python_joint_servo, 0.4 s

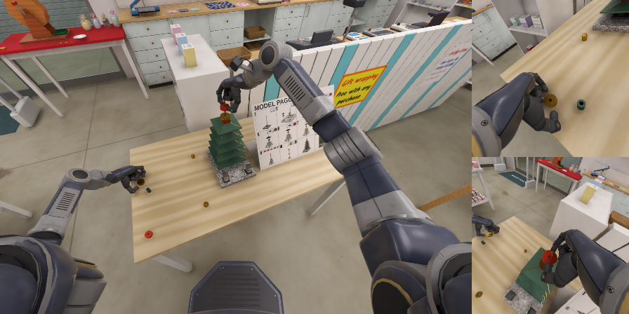R joints 8 78 -52 52 76 -74 4, 621 49 301, -24 29 -93, 78 62 0, 16, tips 18 25 107, 18 67 108, 6 45 62, -10 43 56, -22 42 51. L joints 80 50 -80 58 90 -55 -38, 485 431 -1, -4 -34 -94, -99 12 0, 31, tips 16 -15 107, 16 -79 108, 6 -44 74, -10 -40 66, -21 -39 60. Torso joints 565. Base. Camera 109 3 679, 61 1 -79, 1 -100 0
right.servo_j([0.131, 1.367, -0.904, 0.914, 1.331, -1.290, 0.076])
right.gripper.move(0.016)
right.move_thumb(0.018, 0.025, 0.107)
right.move_index(0.018, 0.067, 0.108)
right.move_middle(0.006, 0.045, 0.062)
right.move_ring(-0.010, 0.043, 0.056)
right.move_little(-0.022, 0.042, 0.051)
left.servo_j([1.398, 0.869, -1.404, 1.009, 1.578, -0.963, -0.668])
left.gripper.move(0.031)
left.move_thumb(0.016, -0.015, 0.107)
left.move_index(0.016, -0.079, 0.108)
left.move_middle(0.006, -0.044, 0.074)
left.move_ring(-0.010, -0.040, 0.066)
left.move_little(-0.021, -0.039, 0.060)
torso.move(0.565)
base.move(0.000, 0.000, 0.000)

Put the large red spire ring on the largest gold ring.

right.servo_j([0.136, 1.304, -0.913, 0.923, 1.306, -1.247, 0.050])
right.gripper.move(0.000)
right.move_thumb(0.019, 0.035, 0.104)
right.move_index(0.019, 0.058, 0.104)
right.move_ring(-0.010, 0.042, 0.056)
right.move_little(-0.021, 0.042, 0.051)
left.servo_j([1.397, 0.867, -1.404, 1.005, 1.578, -0.962, -0.671])
left.move_thumb(0.016, -0.015, 0.108)
left.move_middle(0.006, -0.043, 0.074)
left.move_ring(-0.010, -0.041, 0.065)
